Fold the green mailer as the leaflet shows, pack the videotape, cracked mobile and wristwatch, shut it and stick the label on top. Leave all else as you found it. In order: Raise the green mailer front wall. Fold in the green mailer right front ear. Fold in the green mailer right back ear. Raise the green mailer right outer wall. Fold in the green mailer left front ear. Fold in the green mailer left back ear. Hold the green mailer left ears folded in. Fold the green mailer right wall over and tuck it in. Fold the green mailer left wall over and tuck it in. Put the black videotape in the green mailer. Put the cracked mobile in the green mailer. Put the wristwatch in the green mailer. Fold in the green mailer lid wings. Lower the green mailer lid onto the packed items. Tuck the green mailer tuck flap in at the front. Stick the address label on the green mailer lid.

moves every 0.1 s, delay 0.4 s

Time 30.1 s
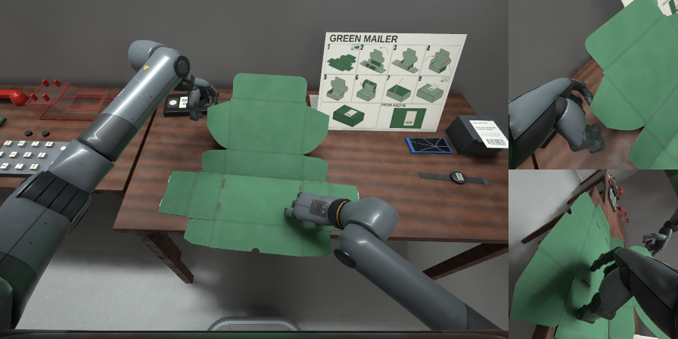C554 R533654328508590542405494531049t516502624i528591625m506544575r487540567e603604231 L465626396514597478457486411021t517479608i526427609m506456575r487460567e419589301 E500554

L501502503
Rt509506501i500496500
hold
Rt509506500
hold
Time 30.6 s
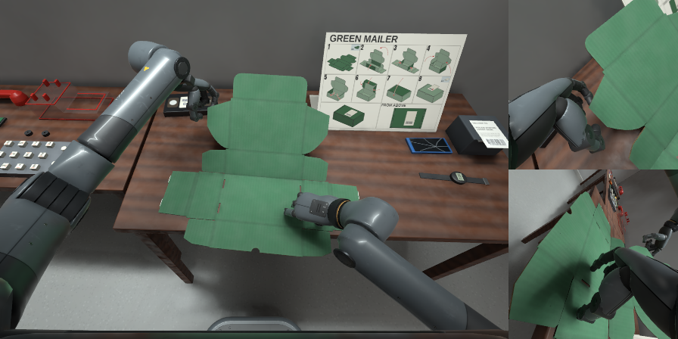C554 R533654328508590542405494531049t517502624i528591625m506544575r487540567e603604231 L465627396514597479457486411021t517479608i526427609m506456575r487460567e419589301 E500554

R501505498 L496501505
R502498496499500501500 L488501512500499500500
R500492491 L477498513
R496487485501499501500t504502501i500501500 L466493507500499500500
R488487475502498500500t495497500i500503500 L465489493501502501500t500506500i501495500
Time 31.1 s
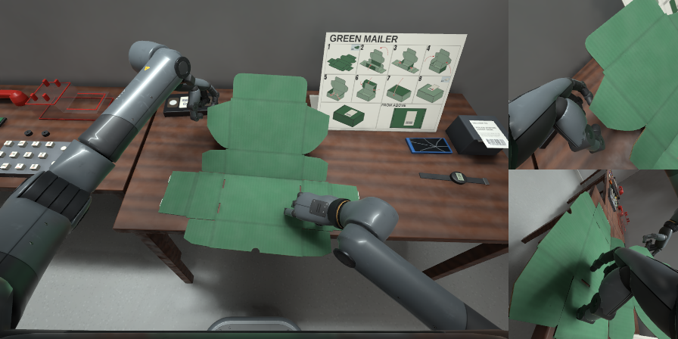C554 R533654328509590542405494531049t517502623i528590625m506544575r487540567e603604231 L465627396514597479457486411021t517479608i526427609m506456575r487460567e419589301 E500554

R481493464503498499500t492495500 L473489476503509502500t500511507i501490507
R477498458504499499500 L486491466505514502500t500514513i501485514
R476499456504499500500 L496494464505517502500t500513513i501489513
R477502459503499500500 L502496465505518503500
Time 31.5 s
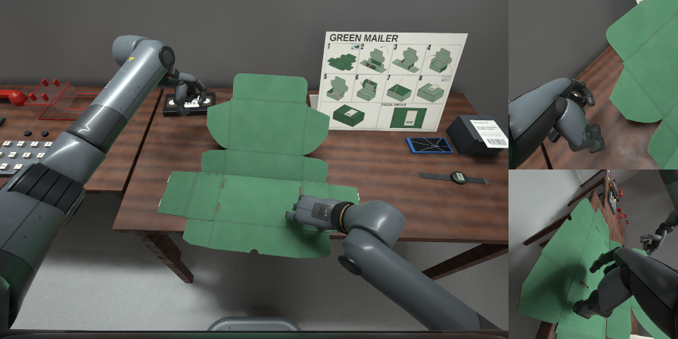C555 R532650323508590542405494530043t525507624i527588625m506544575r487540567e605602228 L453625400514597479458486410022t517480608i526427609m506456575r487460567e417585302 E500554

R481509465503499499500 L504497466504517503500t500503503i500498502
R486517476 L504497466504517503500i500499501
R493525490 L504497466504518503500t500501501
R498528501e491506499 L506498466504518502500
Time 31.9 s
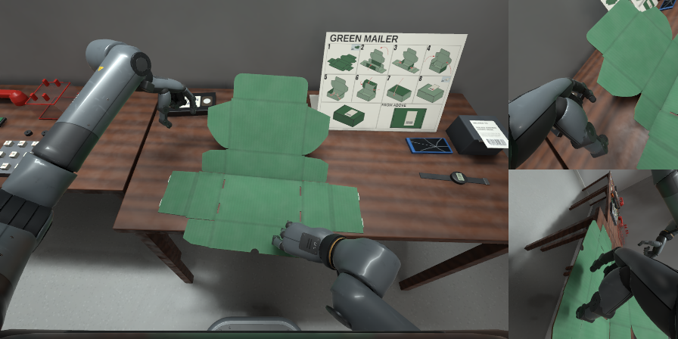C554 R523649306507588547404493528048t517503624i528590625m506544575r487540567e599601213 L448622386507599484441491420046t517496622i527411624m506456575r487460567e406589293 E500554

R500526506 L510500468504518502500
R500516508 L517504470504518501500
R501504510 L525508473503518500500
R501497509 L534513477502518499500
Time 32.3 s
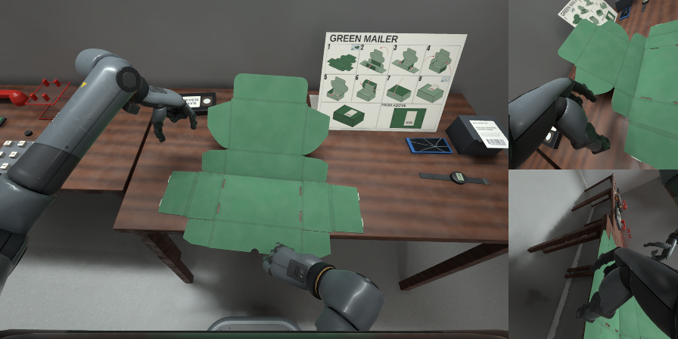C554 R518657298508587549404493527048t517502624i528590625m506544575r487540567e592600202 L449620372499600491422493437049t517498624i528410625m506456575r487460567e399592284 E500554

L541516482501517498500
L545519484500517497500
L547520485500517496500
L544523487501516497500
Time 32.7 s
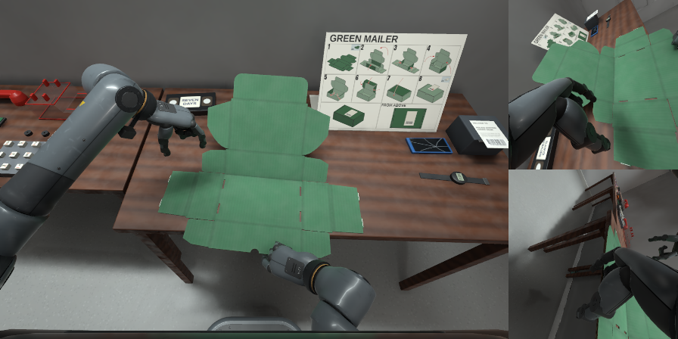C554 R517662301508587549404493527048t517502624i528590625m506544575r487540567e590603205 L456622361496600498410495457049t517498624i528410625m506456575r487460567e396594277 E500554

L540530490501515498500
L533537493500514498500
L525540497500512499500
L517537500500508500500
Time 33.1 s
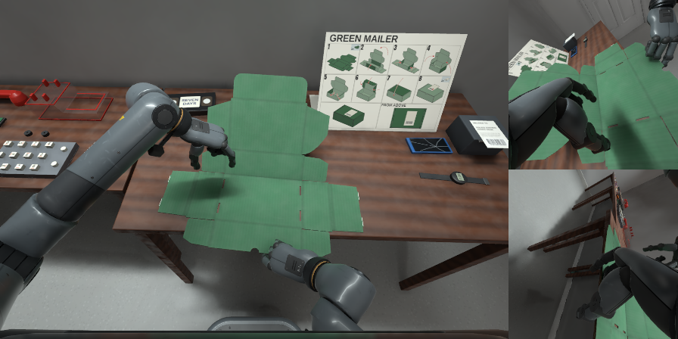C554 R518662302508587549404493527048t517502624i528590625m506544575r487540567e591604206 L477631352500600500401500485049t517498624i528410625m506456575r487460567e402598280 E500554

L510530501500504500500
R500496501 L505524500500502499500
R500488502 L502519499
R500481504 L501513499
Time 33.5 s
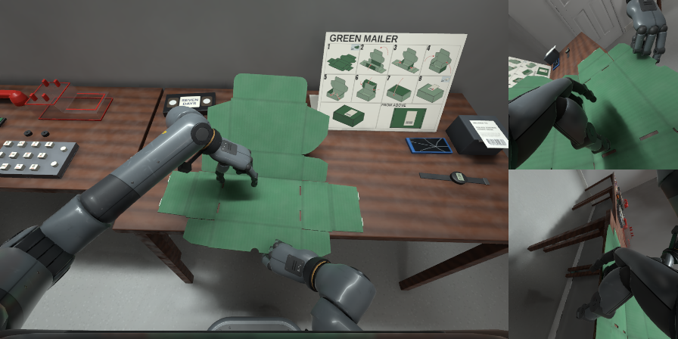C555 R517662302508587549404493527048t517502624i528590625m506544575r487540567e590604206 L489645350502600500400502503049t517498624i528410625m506456575r487460567e411602283 E500554

R501477508 L499511499t499498500
R501474514 Li500501500
R501472518i500501500 Lt500492501i499506500m500500499r500500499
R501472522 Lt500487501i499511500m500500497r500500497
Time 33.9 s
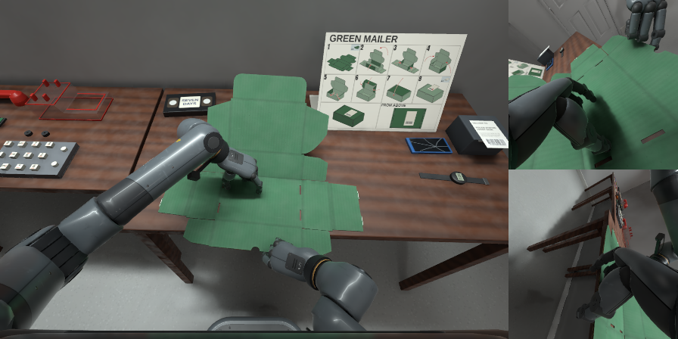C554 R518659302508587549404493527048t517502624i527590625m506544575r487540567e591604207 L493655350502600500400502507052t517501623i528410625m506456575r487460567e415604285 E500554

R502475526
R502481530i500502500 Lt500488501i499509501m500500497r500500497
R502487533e501510529 Lt501489501m500500497r500500497
R503496535 L497511500500500500500t501490501i500506500m500500497r500500497
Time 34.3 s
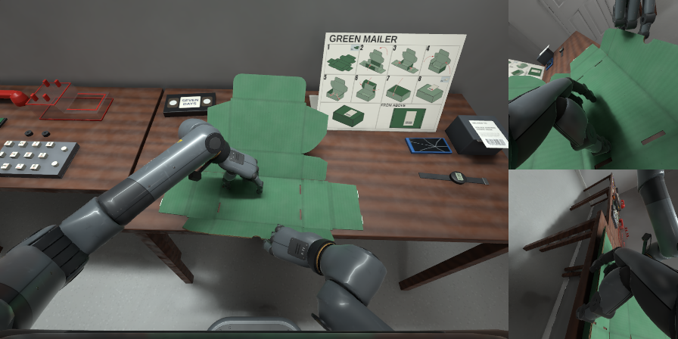C554 R518648308508587549404494527048t517502624i527589625m506544575r487540567e594604212 L493655351502600500400502507052t517501623i527410625m506456574r487459566e416604285 E500554

R503503535 Lm500500497r500500497
R503509532 Li500505500m500500497r500500497
R503513526 Lt501491501m500500497
R502508513 L498511501m500500497r500499498
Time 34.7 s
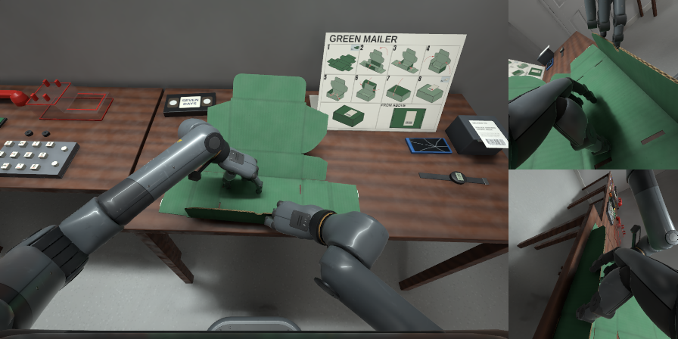C554 R519641320508587549404494527048t517502624i527589625m506544575r487540567e596608224 L493655351502600500400502507050t517501623i527412625m506456570r487459562e416604285 E500554

R500498496i500502499 L498511504
R499494480i500501499 L498511507t500492501r500499500
R497497467 L498511509
R497504466 L498511510
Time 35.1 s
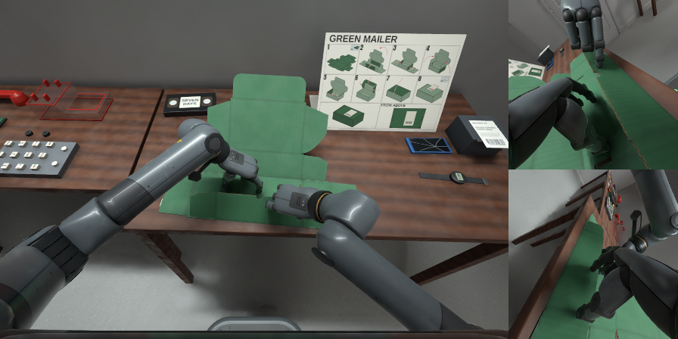C554 R520645330508587549404493527049t517502624i528591625m506544575r487540567e596610235 L493655351502600501400502507051t517501623i527412625m506456566r487459559e416604285 E500554

R497511473500500500500 L499511510
R498513484i500499501 L498511509t497491500m500499500
R499508494 Li500505500r500499499
Lm500499499
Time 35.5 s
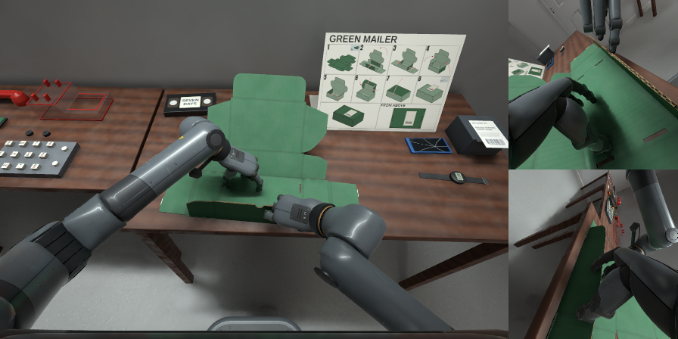C554 R519642320508587550404493527049t517502624i528592624m506544575r487540567e596608228 L493655353502600500400502507050t520501624i527413625m506456565r487458558e417603287 E500554

Ri500499500 Li500504501
Lt497494501i500501501m500500501r500500501
Lt497496500m500501502r500501502
Lt497498501i500499500m500501504r500501503
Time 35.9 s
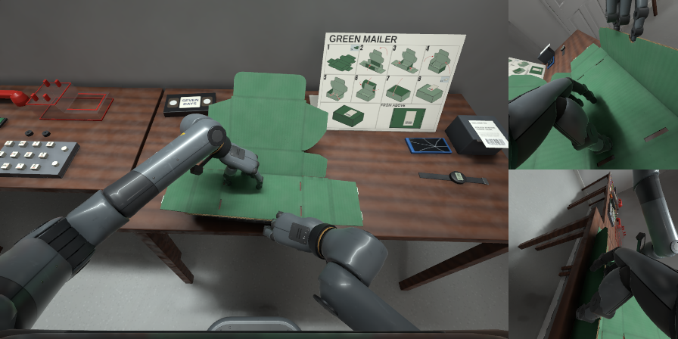C554 R519645313508586550404493527049t517502624i528591625m506544575r487540567e596606219 L494655355502600500400502507049t520499623i527413625m506455565r487458558e418603289 E500554

R500502504 Lt497499500i500498500m500501504r500501503
R500503505 Lm500500504r500501503
R500502504 Li500497500m500500503r500501503
Lt497499500m500500502
Lm500500502r500500502
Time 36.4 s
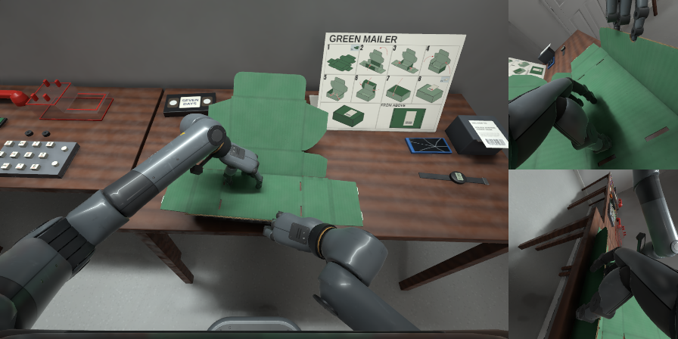C554 R519645313508586550404493527048t517502624i528590625m506544575r487540567e596606219 L494655355502600500400502507046t520497624i527414626m506456567r487458559e418603289 E500554

Lt497500500
R505500502497499505500e509494501
R511500503493497511500e524483508 Lm500500501r500500501
R515499503490496514500
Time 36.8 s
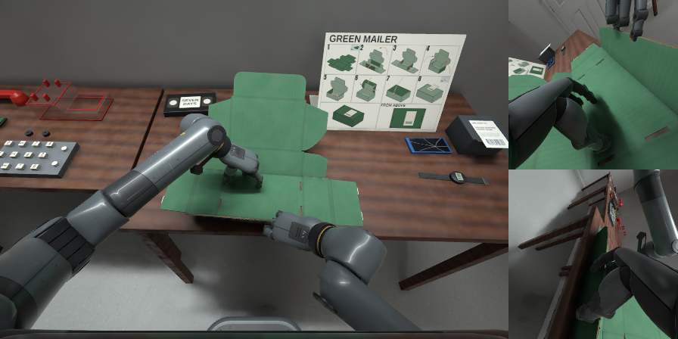C554 R519646314508586550404493527048t517502624i528590625m506544575r487540567e596606219 L494655355502600500400502507046t519497624i527414625m506456571r487459563e418603288 E500554

R516498503490496515500 Lm500500501
R515498503490495515500
R514499503490495515500
R513500503490496514500
